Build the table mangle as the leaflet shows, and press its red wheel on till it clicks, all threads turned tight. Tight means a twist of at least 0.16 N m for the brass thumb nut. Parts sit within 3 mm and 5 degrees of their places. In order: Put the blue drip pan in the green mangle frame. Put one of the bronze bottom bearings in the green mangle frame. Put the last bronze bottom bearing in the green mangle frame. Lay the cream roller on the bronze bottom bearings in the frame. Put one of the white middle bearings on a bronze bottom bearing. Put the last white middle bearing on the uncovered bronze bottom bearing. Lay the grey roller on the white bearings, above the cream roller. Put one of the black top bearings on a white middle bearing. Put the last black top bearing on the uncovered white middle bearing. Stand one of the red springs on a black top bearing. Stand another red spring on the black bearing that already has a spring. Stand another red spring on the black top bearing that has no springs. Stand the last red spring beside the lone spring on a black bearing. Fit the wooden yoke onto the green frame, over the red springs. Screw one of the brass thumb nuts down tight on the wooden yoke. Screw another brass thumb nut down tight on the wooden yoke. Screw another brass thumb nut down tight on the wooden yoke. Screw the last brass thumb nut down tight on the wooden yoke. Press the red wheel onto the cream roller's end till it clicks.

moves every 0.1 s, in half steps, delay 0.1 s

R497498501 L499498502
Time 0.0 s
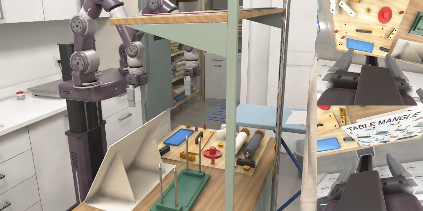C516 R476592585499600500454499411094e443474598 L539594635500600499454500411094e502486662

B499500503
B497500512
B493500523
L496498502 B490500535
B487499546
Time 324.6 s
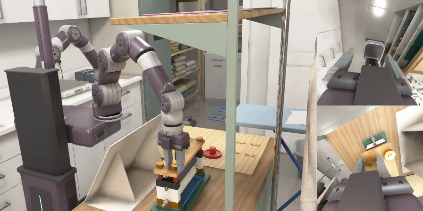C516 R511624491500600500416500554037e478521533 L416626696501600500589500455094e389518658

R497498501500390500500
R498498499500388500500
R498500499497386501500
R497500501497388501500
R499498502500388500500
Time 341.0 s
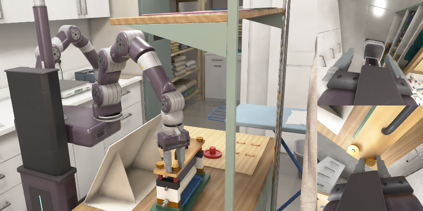C516 R511624491500600500590500544032e478521533 L416626696501600500589500455094e389518658

hold
hold
hold
R497498501500546500500
R497498501501592498500
R497498501503608499500
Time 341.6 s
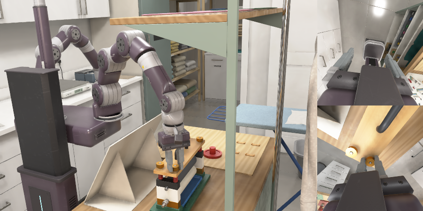C516 R511624491500600500597500522027e478521533 L416626696501600500589500455094e389518658

R497498501503610499500
R497498501501610498500
R497498501501610498500
R497498501501608498500
R497498501501610498500
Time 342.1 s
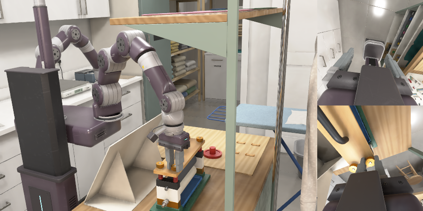C516 R511625491500600500569500428027e478521533 L416626696500600500589500455094e389518658

R497498501503610499500
R497498501503610499500
R497498501501610498500
R497498501503610499500
R497498501503612499500
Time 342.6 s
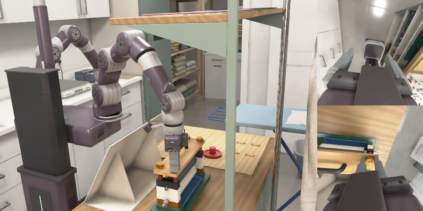C516 R511625491500600499475499403027e478521533 L416626696500600500589500455094e389518658

R497498501503610499500
R497498501503610499500
R497498501501610498500
R497498501501612498500
R497498501502610497500
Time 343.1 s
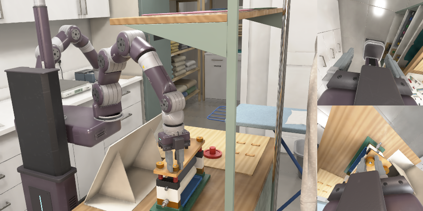C516 R511625491499600499404499472027e478521533 L416626696500600500589500455094e389518658

R497498501502610497500
R497498501502610497500
R496498500501608498500
R496498500501608498500
R497496501501610498500
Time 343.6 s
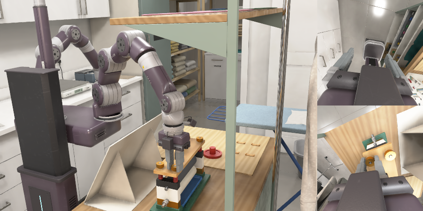C516 R511625491500600500426500567027e478521533 L416626696500600500589500455094e389518658

R497496501501612498500
R497498501501612498500
R497498501501612498500
R500498500502612501500
R500498500502604501500
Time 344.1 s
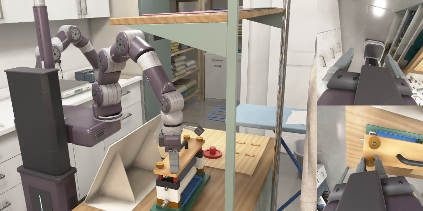C516 R510625492500600500519500598027e478521533 L416626696501600500589500455094e389518658

R498498499500566500500
hold
hold
hold
R497498501500502500511
hold
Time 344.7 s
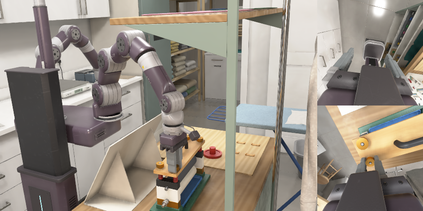C516 R511625492500600500555500584026e478521533 L416626696501600500589500455094e389518658

hold
hold
R497486501
R499468502
R504454509498496499500
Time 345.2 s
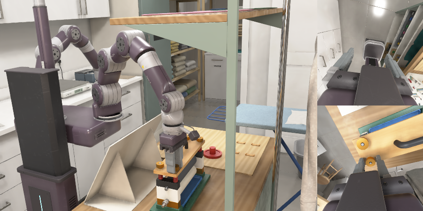C516 R511624491500600500555500583037e478521533 L416626696501600500589500455094e389518658

R511444521494486499500
R523442544490472501500
R538446572488458504500
R548456594488448509500
R552470608491442511500
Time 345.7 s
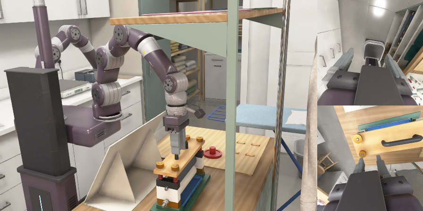C516 R516610500500600493538507592037e476512544 L416626696501600500589500455094e389518658

R550484614493436512500
R549496616492432514500
R547508617490430517511
R545516616489428519500
R546524614487426518500
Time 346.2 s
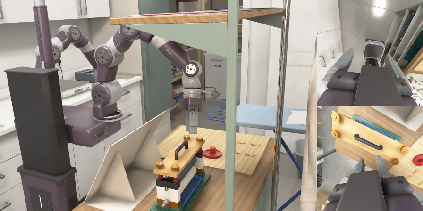C516 R530607530495598481479518596048e480509561 L416626696500600500589500455094e389518658

R546532609484426519500
R546540607481424519500
R546546607478418517500
R545548604476418516500
R548552603473418514500
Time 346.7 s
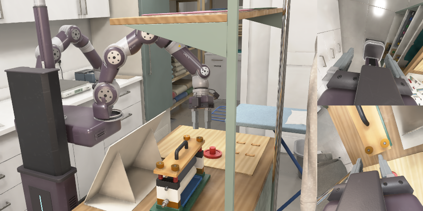C516 R543616559498592460419522554048e492517578 L416626696500600500589500455094e389518658

R548558599471418513500
R548564599469418512500
R547568593471420510500
R547572589470422508500
R541570576474432505500
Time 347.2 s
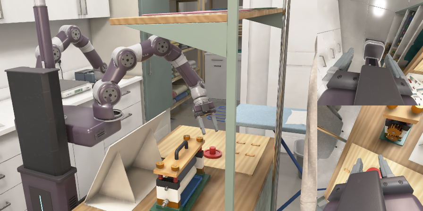C516 R556632586523579444403513478048e501533600 L416626696500600500589500455094e389518658

R530564560478446505500
R519554539485462505500
R509544520492476502500
R503534507496488500500
R500526500
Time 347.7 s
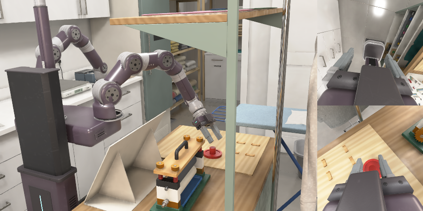C516 R564647600544571445421501438048e504550611 L416626696501600500589500455094e389518658

R498518499
R498510499
R496506500
R497502498
R498500499
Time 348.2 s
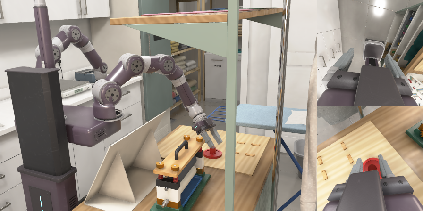C516 R564652600545570445423500437048e505554612 L416626696500600500589500455094e389518658

hold
hold
hold
R497478501502500501500
R493460503
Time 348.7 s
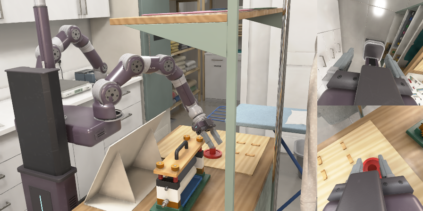C516 R564653600545570445423500437048e505554612 L416626696500600500589500455094e389518658

R486464512
R479482520
R484502519
R490520508
R496524502
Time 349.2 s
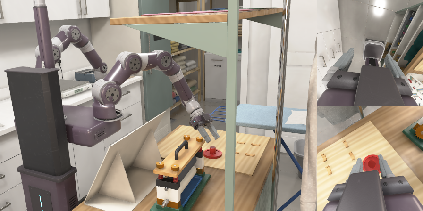C516 R561648604545571446423500437048e502549613 L416626696501600500589500455094e389518658

R498518499
R497512498
R497506498
R497502501
R498500499
